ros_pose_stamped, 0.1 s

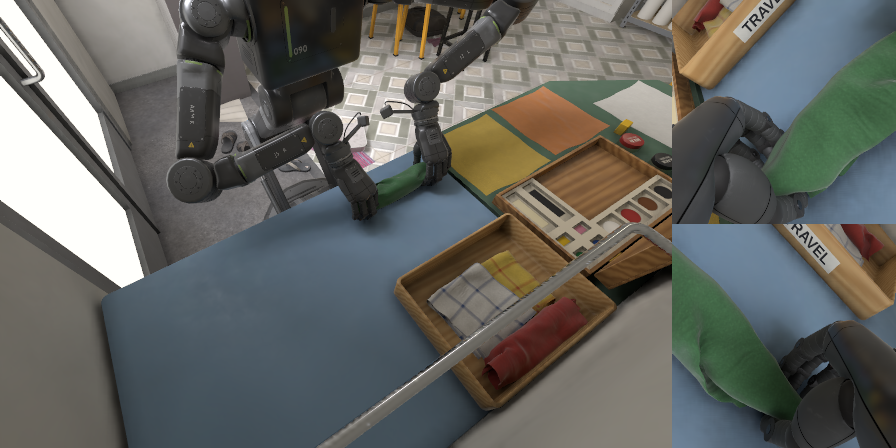R 388 -60 15, 0 0 -100, 98 19 0, 29, tips 15 24 124, 21 67 125, 4 69 125, -13 63 122, -27 65 109. L 388 141 14, 0 0 -100, -98 18 0, 31, tips 15 -24 124, 20 -70 125, 4 -71 125, -13 -66 122, -28 -68 109. Base. Camera 793 -368 663, -50 29 -82, 52 85 -2
right_pose: {position: {x: 0.3875, y: -0.0596, z: 0.0146}, orientation: {x: 0.636, y: 0.771, z: 0.002, w: 0.000}}
right_gripper: {position: 0.0290}
right_thumb: {thumb_x: 0.0150, thumb_y: 0.0239, thumb_z: 0.1239}
right_index: {index_x: 0.0207, index_y: 0.0666, index_z: 0.1249}
right_middle: {middle_x: 0.0043, middle_y: 0.0691, middle_z: 0.1247}
right_ring: {ring_x: -0.0127, ring_y: 0.0632, ring_z: 0.1219}
right_little: {little_x: -0.0271, little_y: 0.0652, little_z: 0.1094}
left_pose: {position: {x: 0.3877, y: 0.1406, z: 0.0143}, orientation: {x: 0.639, y: -0.769, z: 0.000, w: 0.000}}
left_gripper: {position: 0.0313}
left_thumb: {thumb_x: 0.0153, thumb_y: -0.0244, thumb_z: 0.1239}
left_index: {index_x: 0.0204, index_y: -0.0701, index_z: 0.1248}
left_middle: {middle_x: 0.0044, middle_y: -0.0712, middle_z: 0.1245}
left_ring: {ring_x: -0.0126, ring_y: -0.0660, ring_z: 0.1219}
left_little: {little_x: -0.0275, little_y: -0.0679, little_z: 0.1094}
base: {forward: 0.0000, left: 0.0000, turn_left: 0.000}

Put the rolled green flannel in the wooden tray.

right_pose: {position: {x: 0.3874, y: -0.0596, z: 0.0147}, orientation: {x: 0.636, y: 0.771, z: 0.003, w: 0.000}}
right_gripper: {position: 0.0178}
right_thumb: {thumb_x: 0.0160, thumb_y: 0.0331, thumb_z: 0.1224}
right_index: {index_x: 0.0207, index_y: 0.0620, index_z: 0.1244}
right_middle: {middle_x: 0.0043, middle_y: 0.0670, middle_z: 0.1247}
right_ring: {ring_x: -0.0127, ring_y: 0.0631, ring_z: 0.1219}
right_little: {little_x: -0.0271, little_y: 0.0659, little_z: 0.1094}
left_pose: {position: {x: 0.3877, y: 0.1406, z: 0.0139}, orientation: {x: 0.639, y: -0.769, z: 0.000, w: 0.000}}
left_gripper: {position: 0.0206}
left_thumb: {thumb_x: 0.0158, thumb_y: -0.0325, thumb_z: 0.1223}
left_index: {index_x: 0.0204, index_y: -0.0645, index_z: 0.1243}
left_middle: {middle_x: 0.0044, middle_y: -0.0682, middle_z: 0.1245}
left_ring: {ring_x: -0.0126, ring_y: -0.0651, ring_z: 0.1219}
left_little: {little_x: -0.0275, little_y: -0.0676, little_z: 0.1094}
